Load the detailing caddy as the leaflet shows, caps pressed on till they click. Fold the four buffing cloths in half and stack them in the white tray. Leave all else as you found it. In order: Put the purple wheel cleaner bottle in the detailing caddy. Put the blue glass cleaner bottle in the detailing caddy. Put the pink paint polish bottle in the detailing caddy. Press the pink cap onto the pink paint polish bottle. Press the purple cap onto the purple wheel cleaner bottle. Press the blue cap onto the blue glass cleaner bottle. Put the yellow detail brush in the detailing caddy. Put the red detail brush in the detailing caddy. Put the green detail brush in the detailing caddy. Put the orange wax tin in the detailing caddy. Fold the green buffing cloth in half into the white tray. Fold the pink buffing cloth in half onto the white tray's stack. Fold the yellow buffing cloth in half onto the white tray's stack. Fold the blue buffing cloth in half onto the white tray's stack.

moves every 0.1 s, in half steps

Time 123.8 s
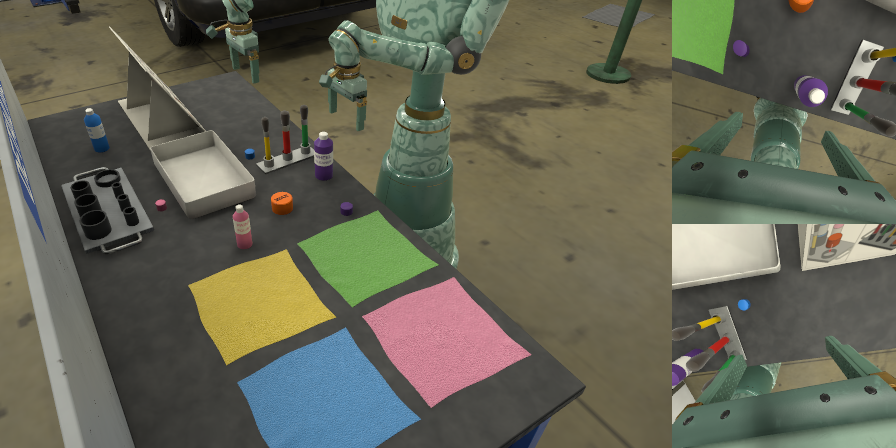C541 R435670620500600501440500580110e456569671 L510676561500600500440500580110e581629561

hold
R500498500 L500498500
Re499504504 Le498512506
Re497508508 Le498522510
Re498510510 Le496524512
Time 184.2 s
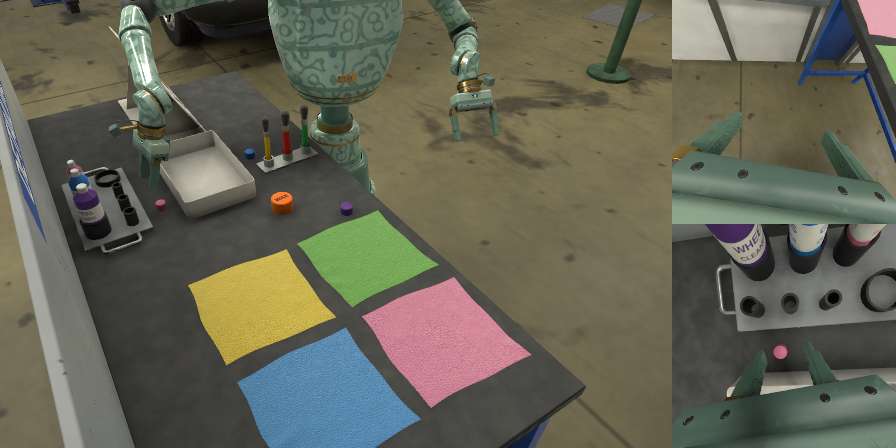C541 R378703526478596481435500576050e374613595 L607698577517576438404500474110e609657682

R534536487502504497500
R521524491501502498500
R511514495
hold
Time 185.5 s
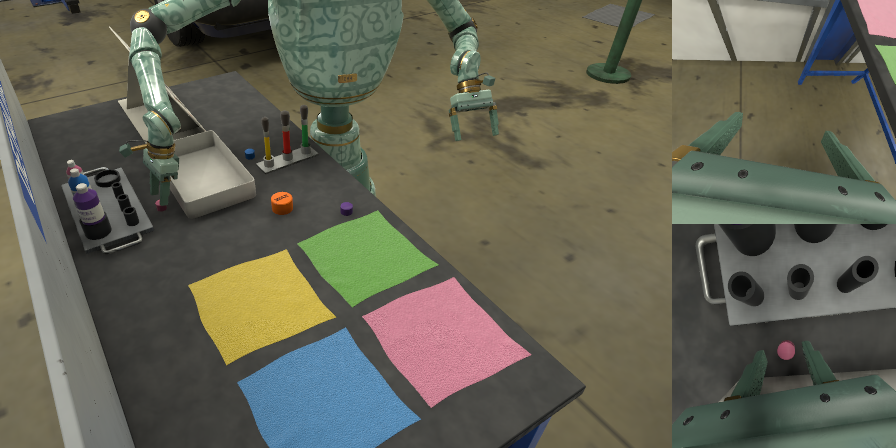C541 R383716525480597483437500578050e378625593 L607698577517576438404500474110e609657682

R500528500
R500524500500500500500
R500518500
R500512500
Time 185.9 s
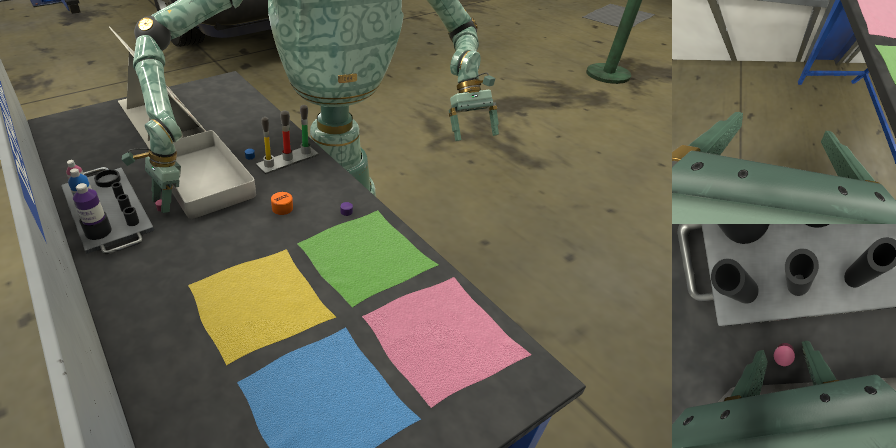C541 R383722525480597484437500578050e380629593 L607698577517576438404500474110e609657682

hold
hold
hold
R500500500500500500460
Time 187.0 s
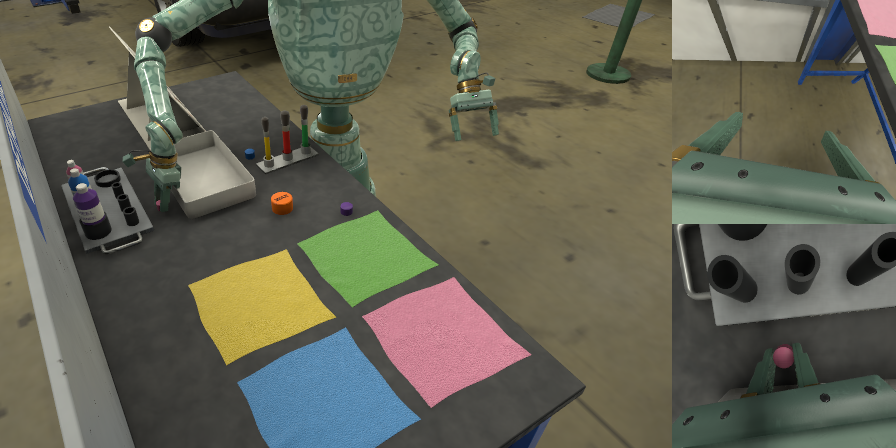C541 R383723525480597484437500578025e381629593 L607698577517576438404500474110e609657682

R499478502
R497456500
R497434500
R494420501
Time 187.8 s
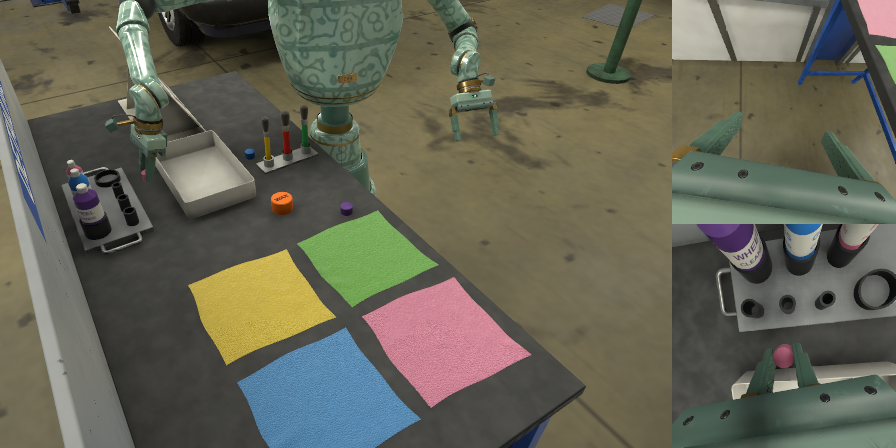C541 R378699527480596483437500578025e373606597 L607698577517576438404500474110e609657682

R433456529
R428462530
R424464525
R422466521
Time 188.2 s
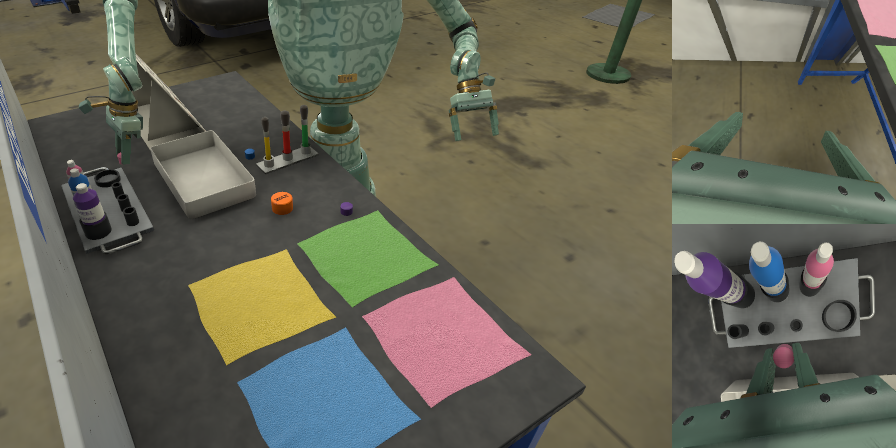C541 R361689533480597483437501578025e372591600 L607698577517576438404500474110e609657682

R420470517502502501500
R419474511502504501500
R418478501500504500500
R418484491500504500500
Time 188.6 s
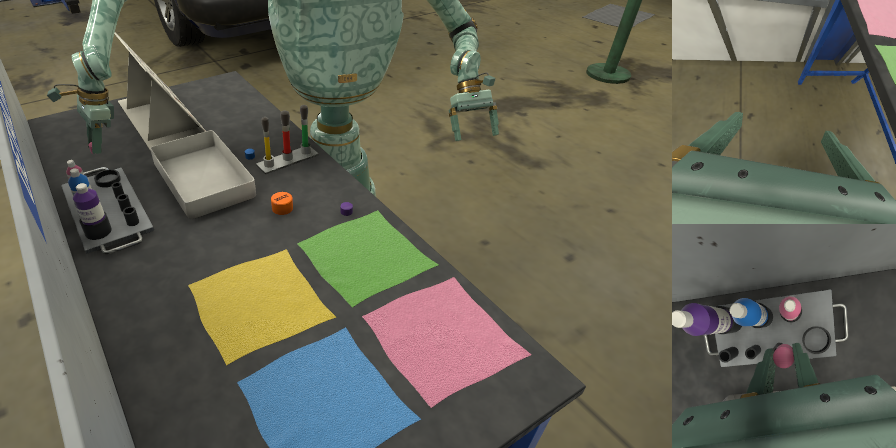C541 R343683535480597484439500579025e372589601 L607698577517576438404500474110e609657682

R431498483
R446510476
R461518480
R476516486
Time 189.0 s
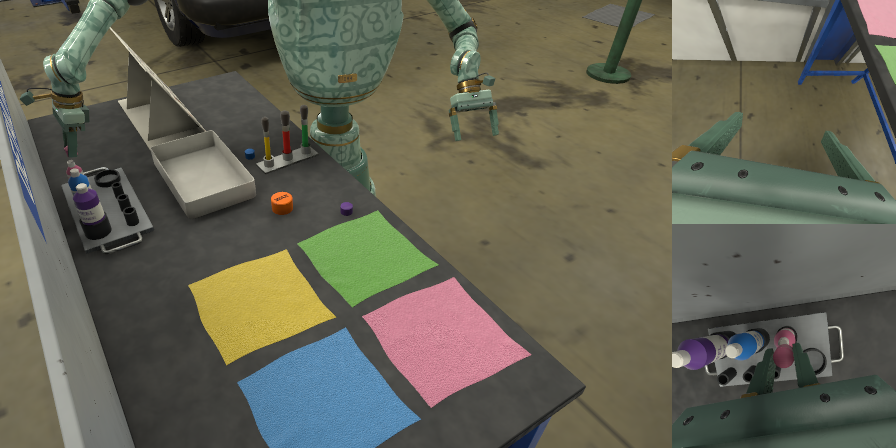C541 R330684531480597485440500580025e372601598 L607698577517576438404500474110e609657682

R489508492
R497502498
hold
hold
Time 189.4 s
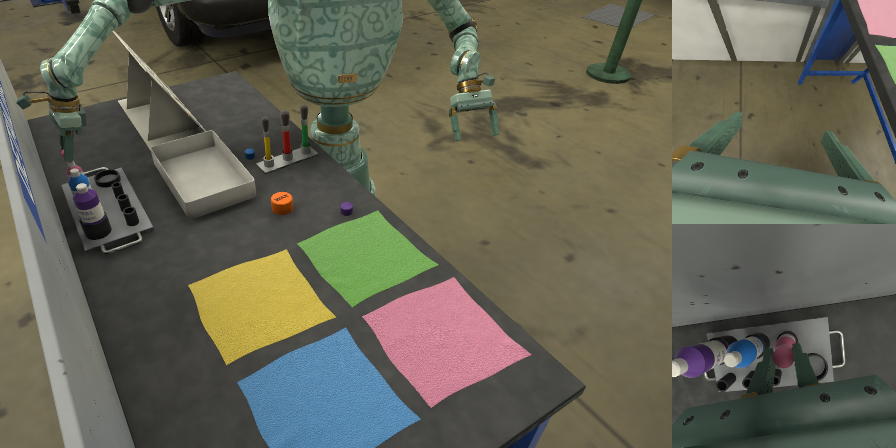C541 R329685530479597485440500580025e373604597 L607698577517576438404500474110e609657682

R500500500
hold
R503502500
hold
R503502500
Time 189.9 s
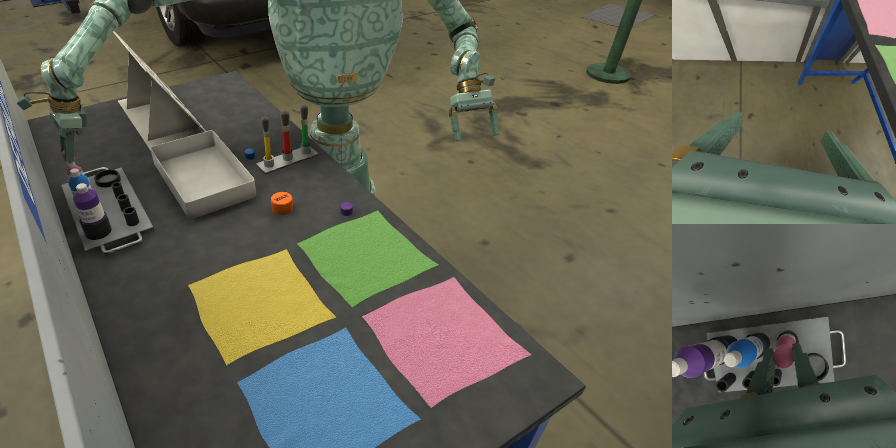C541 R329686530479597485440500580025e373604597 L607698577517576438404500474110e609657682

R501502498
R500504500
R500504500
R500504500
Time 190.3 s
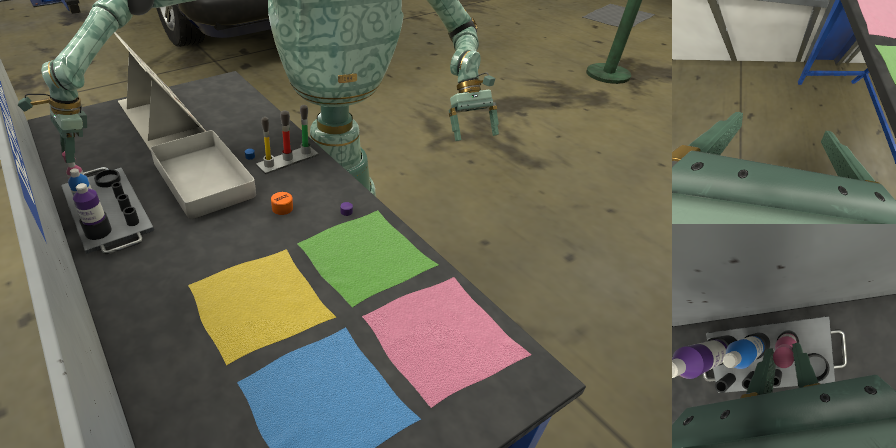C541 R329687530479597485440500580025e373605597 L607698577517576438404500474110e609657682

R500502500
R500504500
hold
R500504500
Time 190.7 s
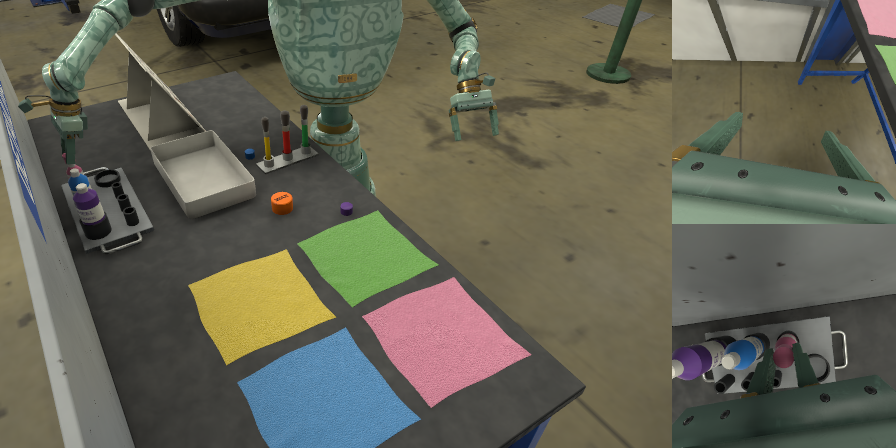C541 R329688530479597485440500580025e373606596 L607698577517576438404500474110e609657682

R502504501
R502504501
R500506500
R500504500
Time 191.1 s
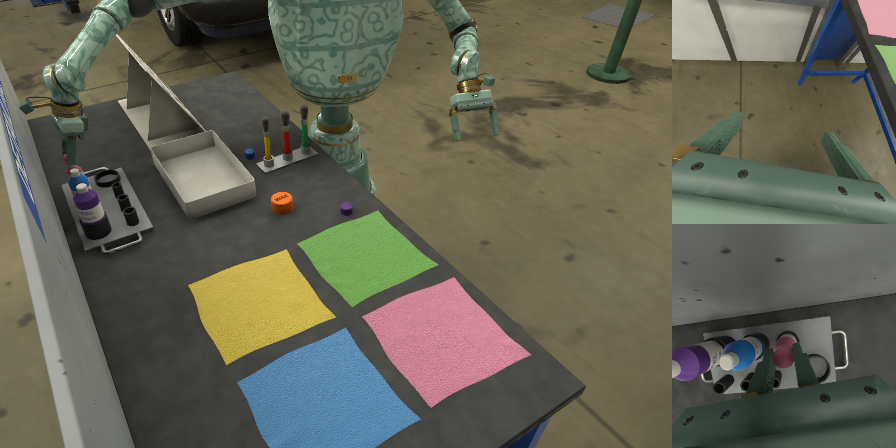C541 R329689530479597485440500580025e373607596 L607698577517576438404500474110e609657682

R500502500
R500502500
R500504500
R500504500
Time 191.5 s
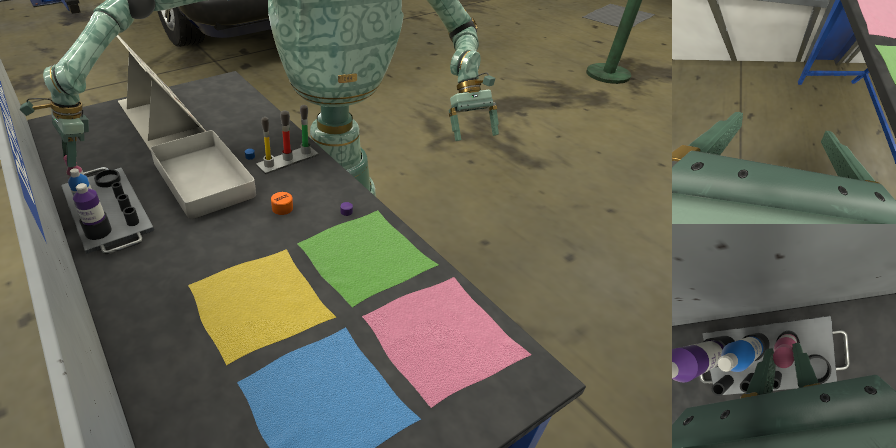C541 R329690530479597485440500580025e373608596 L607698577517576438404500474110e609657682

R500504500
R500504500
R500504500
R500504500
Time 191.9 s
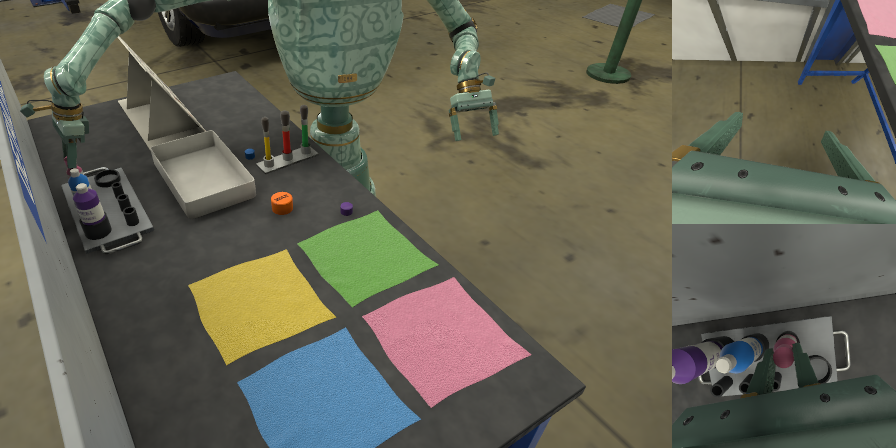C541 R329691530479597485440500580025e373608596 L607698577517576438404500474110e609657682

R502504501
R502506501
R500508500
R500500500500500500500
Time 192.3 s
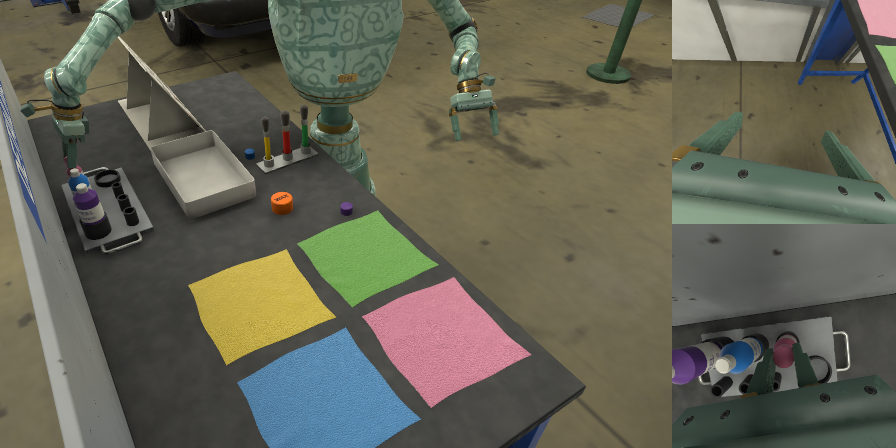C541 R329691530479596484440500580025e373608596 L607698577517576438404500474110e609657682

hold
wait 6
R500502500
hold
R502504501
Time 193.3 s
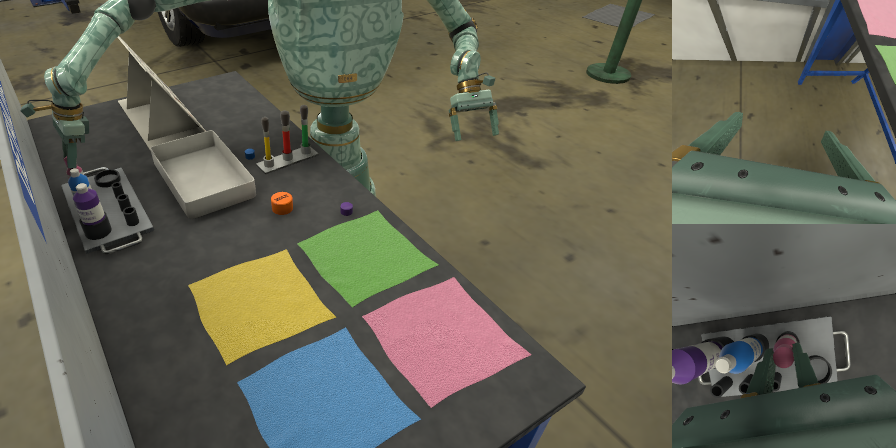C541 R329691530479596484440500580025e373608596 L607698577517576438404500474110e609657682

hold
R500506500
hold
R500508500
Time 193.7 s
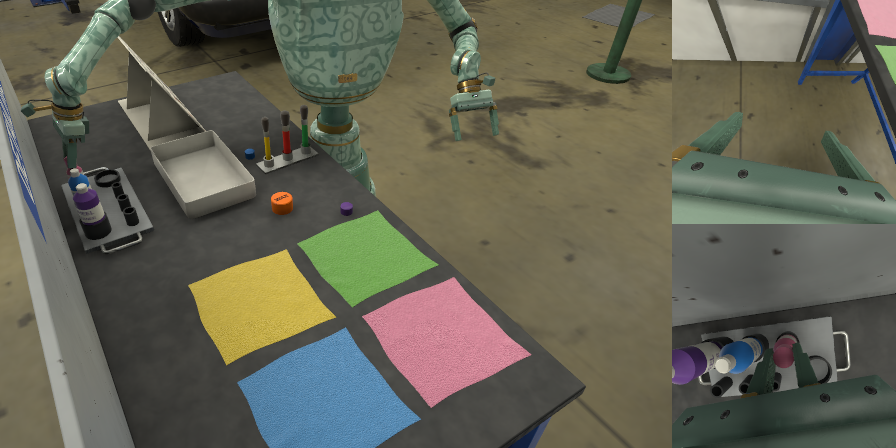C541 R329691530479596484440500580025e373608596 L607698577517576438404500474110e609657682

hold
R502510501501500498500
hold
R501512498
hold
R502514501
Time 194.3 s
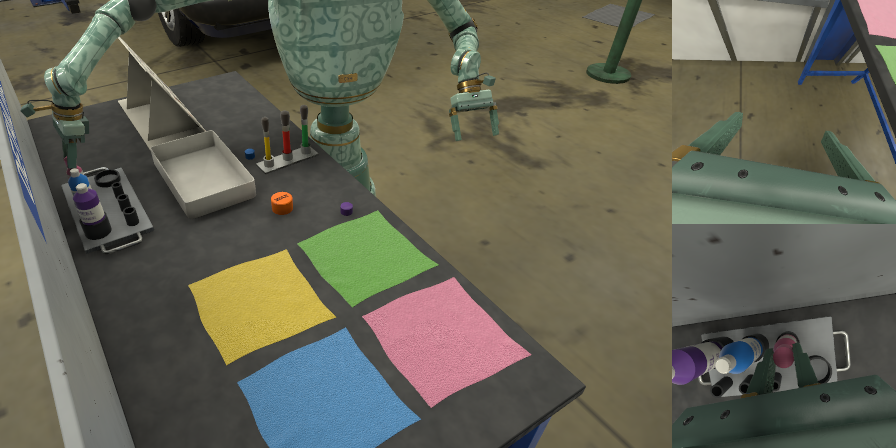C541 R329691530479596485440500580025e374609596 L607698577517576438404500474110e609657682

hold
R500516500
hold
R503518500
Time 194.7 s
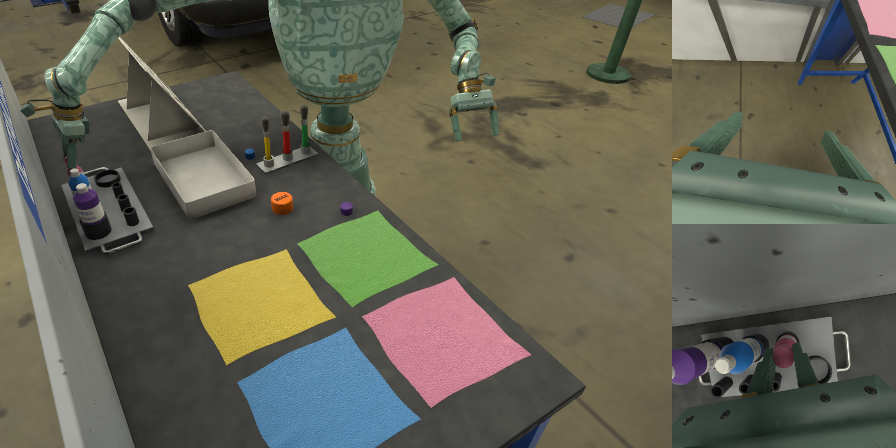C541 R329691530479596484440500580025e374609596 L607698577517576438404500474110e609657682

hold
R502520501
hold
hold
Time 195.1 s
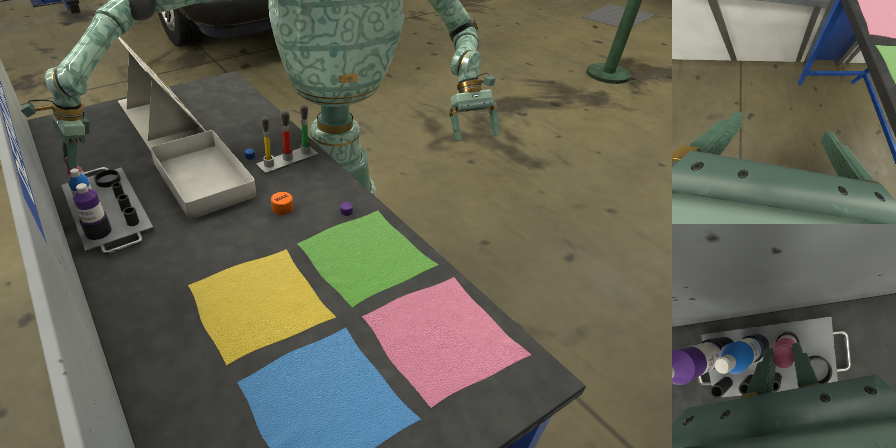C541 R329691530478596484440500580025e374609596 L607698577517576438404500474110e609657682

R501520498
R501522498
hold
R501524498
hold
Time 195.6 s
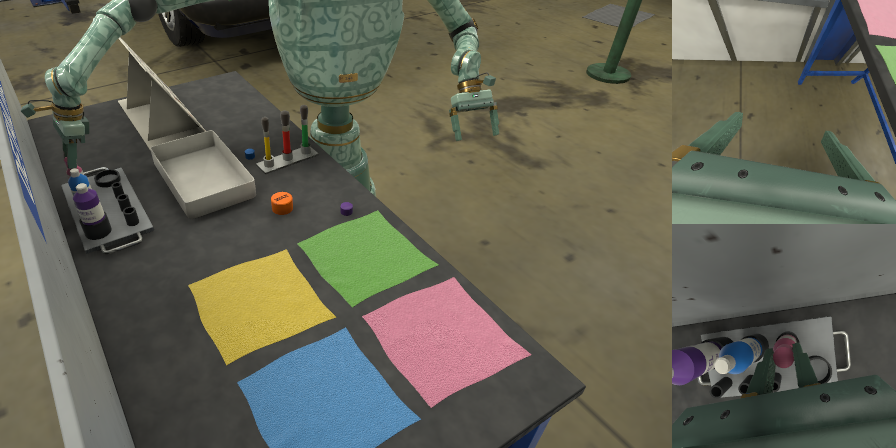C541 R329691530478596484440500580025e374609595 L608698577517576438404500474110e609657682

R500526500
hold
R501528498
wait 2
R503522500
R502516501
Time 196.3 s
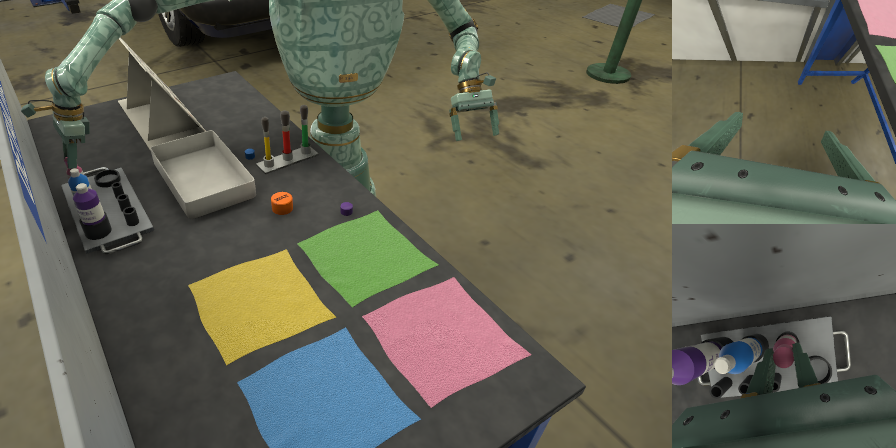C541 R329691530478596484440500580025e374609596 L608698577517576438404500474110e609657682

R500510500
R501504498
R503498500
R503494500
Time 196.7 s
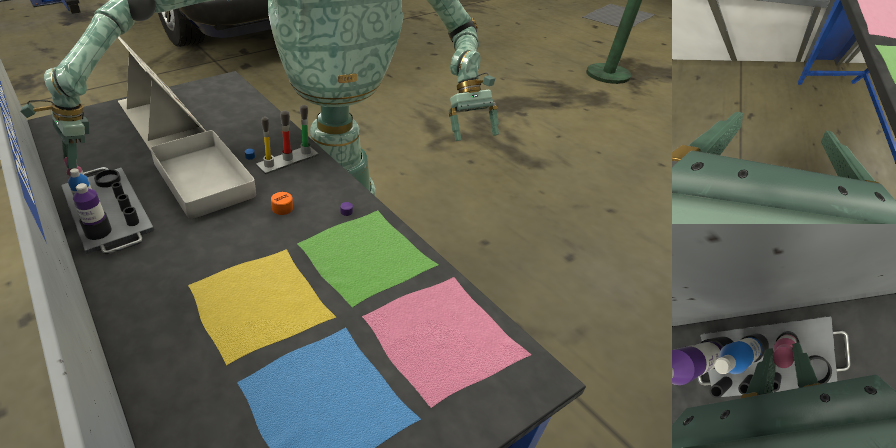C541 R329691530479597485440499580025e373608596 L607698577517576438404500474110e609657682

R500492500
R500494500498500499500
hold
hold
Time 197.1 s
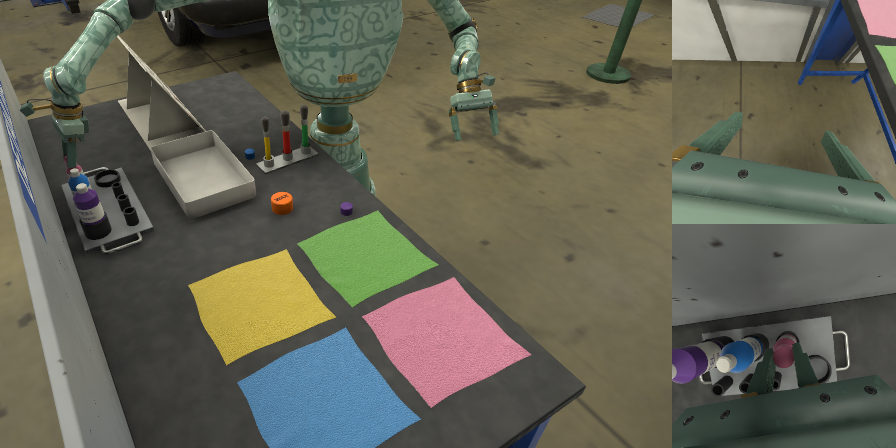C541 R329690530479597485440500580025e373608596 L607698577517576438404500474110e609657682

hold
R500500500
R500504500500500500521
hold
hold
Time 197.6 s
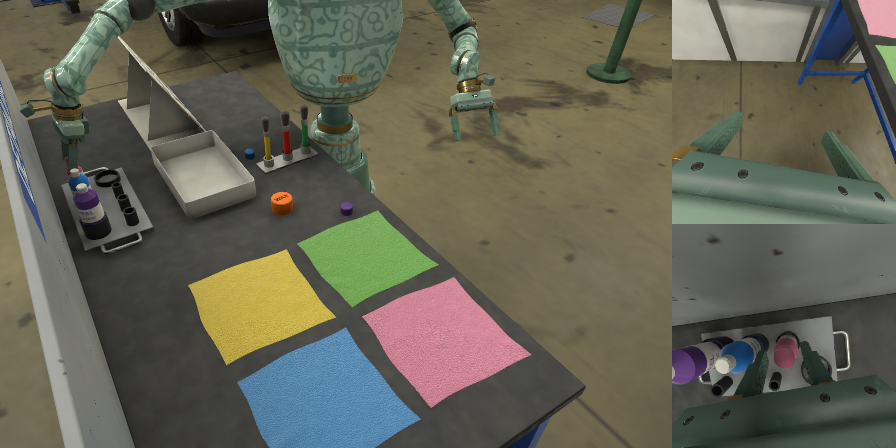C541 R329691530479597485440500580046e373608596 L607698577517576438404500474110e609657682

hold
R502500501
hold
hold
hold
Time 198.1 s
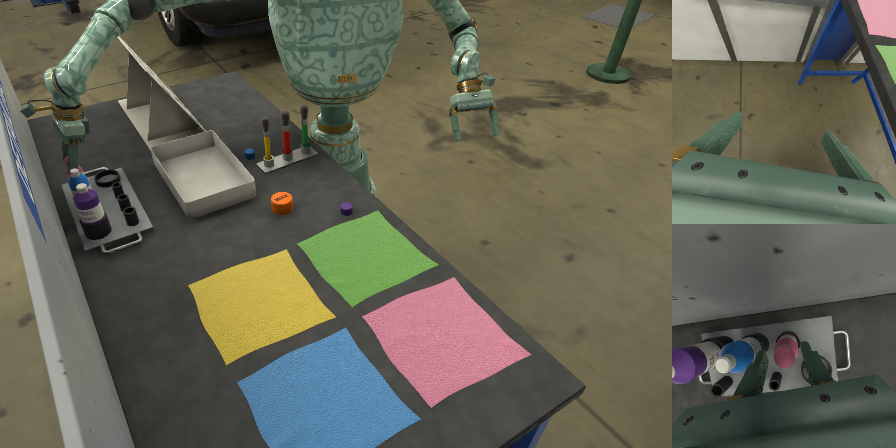C541 R330691530479597485440500580046e373608596 L607698577517576438404500474110e609657682

R505476503
R513454509
R525450517
R537462521
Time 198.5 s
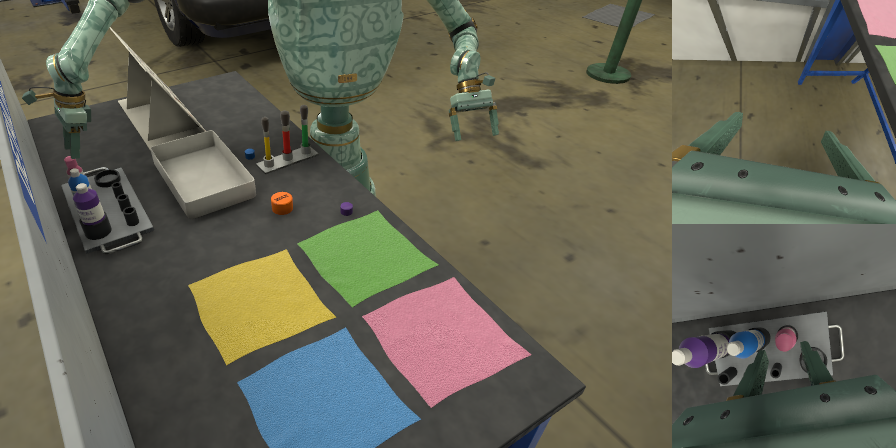C541 R333682532479596484440500580046e372598599 L607698577517576438404500474110e609657682

R544476521
R545486519
R530494513
R510498507
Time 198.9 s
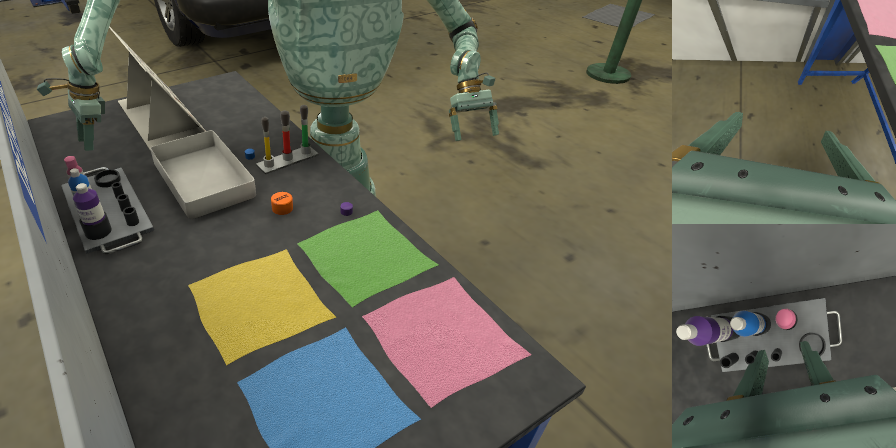C541 R341680535479597485440500580046e372587601 L607698577517576438404500474110e609657682

R502500501
hold
hold
Re497508508
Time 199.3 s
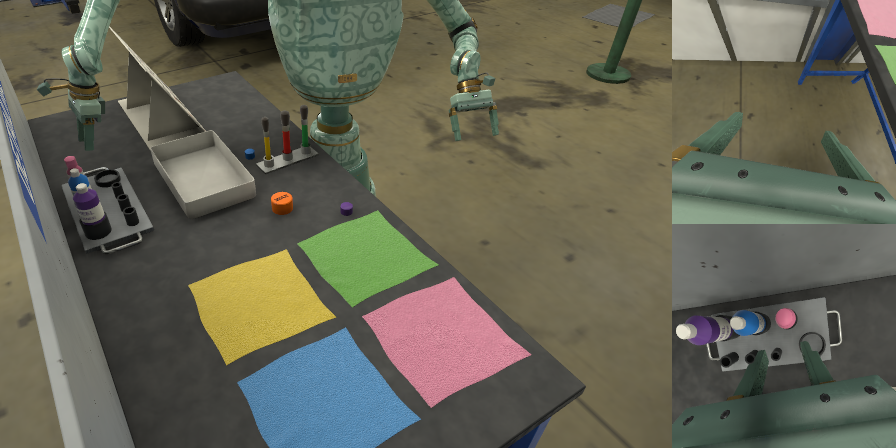C541 R341680535479597485440500580046e372587601 L607698577517576438404500474110e609657682

Re494516515
R499500502e494518513
Re495516511
Re495518511
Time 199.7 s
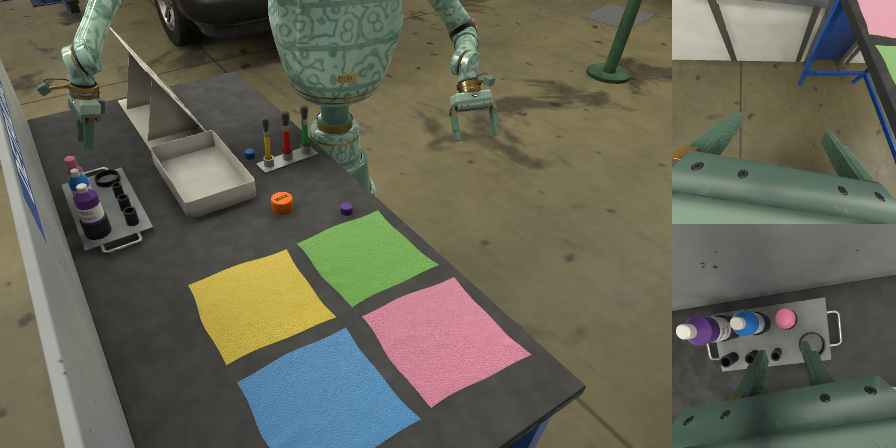C541 R341680535479597485440500580046e371590604 L607698577517576438404500474110e609657682

Re495518514
hold
Re497514508
Re496518512
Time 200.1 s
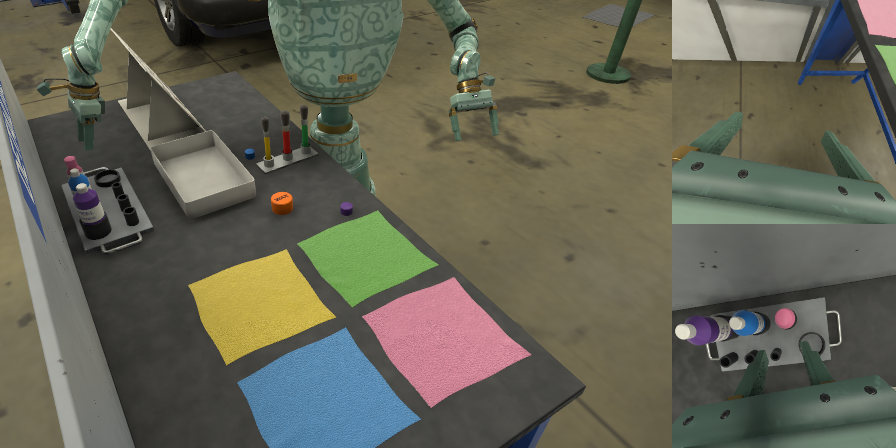C541 R341680535479597485440500580046e370594606 L607698577517576438404500474110e609657682

hold
Re497514508
hold
Re496516509
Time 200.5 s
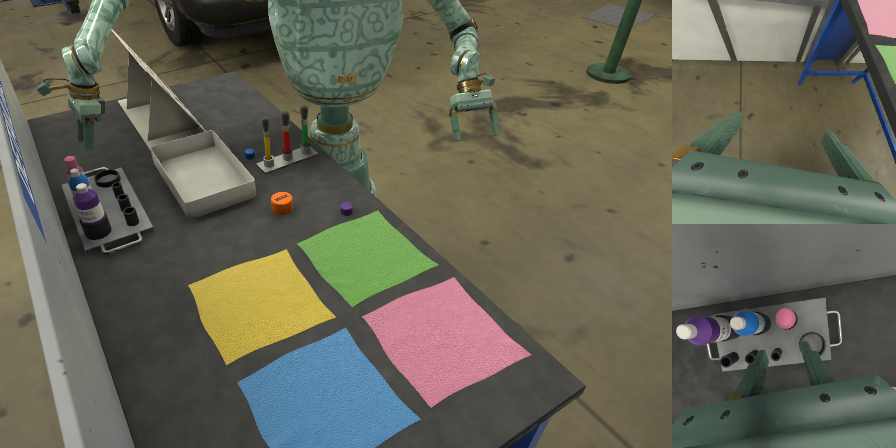C541 R341680535479597485440500580046e370597608 L607698577517576438404500474110e609657682

hold
hold
hold
hold
R522498496499494502512
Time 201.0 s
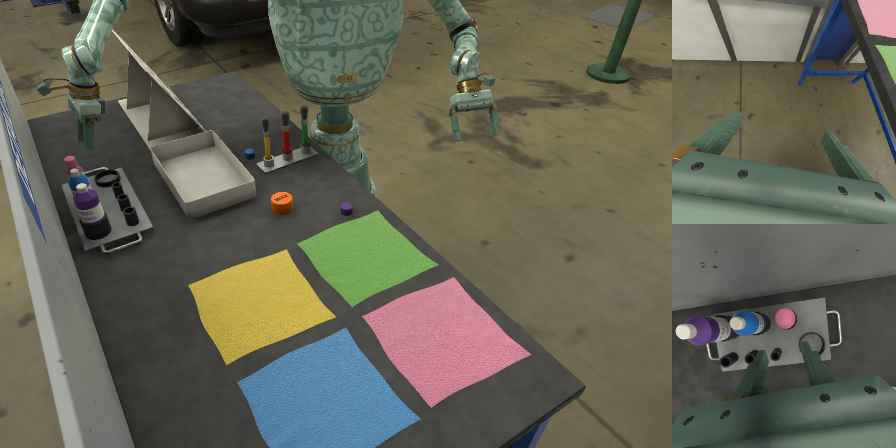C541 R341680535479597485440500580046e369598608 L607698577517576438404500474110e609657682

R547500489496490502500
R568500484495486504500
R585500479497480505500
R591502478497478505500
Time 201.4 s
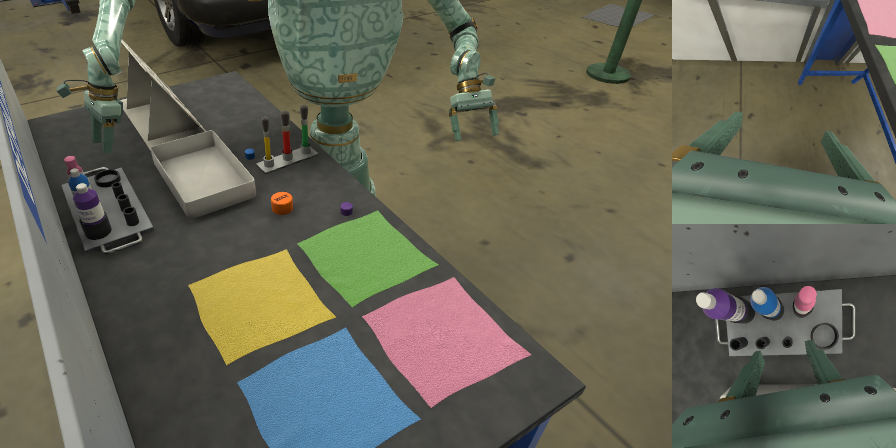C541 R352680533479596480433500574058e369597609 L607698577517576438404500474110e609657682

R594502478494478505500e499510494
R593502480495478504500
R594502481496478502500
R594506481497478500500
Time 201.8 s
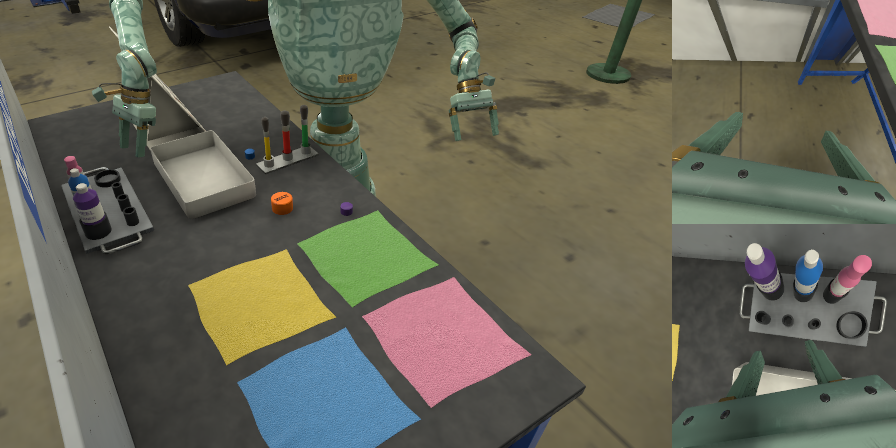C541 R375681528479594473420500560058e370599607 L607698577517576438404500474110e609657682

R597506480497478500500
R594506481499478502500
R596506482500478500500
R594508481500478500500
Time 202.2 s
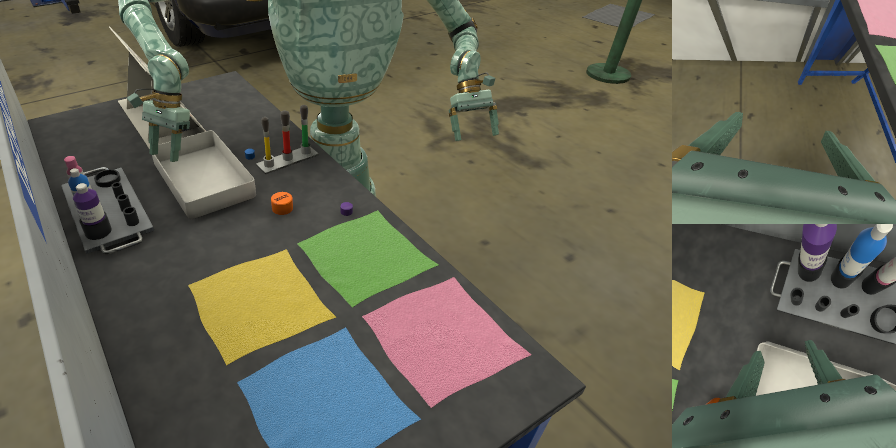C541 R396682523484594469411500546058e372602599 L607698577517576438404500474110e609657682

R597508480498476499500
R596510482498478499500
R595510483498478499500
R594510485499478502500
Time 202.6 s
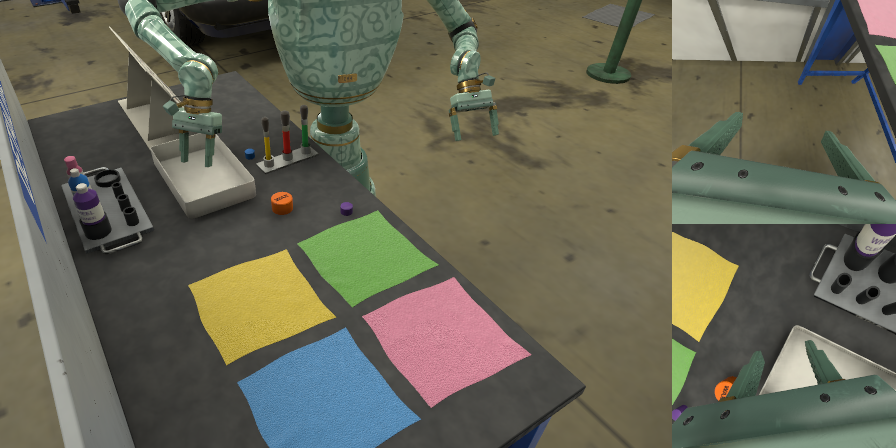C541 R417684519490593466405501530058e377607588 L607698577517576438404500474110e609657682

R595512486499478502500e535520444
R597512487498476499500e538520446
R597512487498476499500e538518449
R595514491500478500500
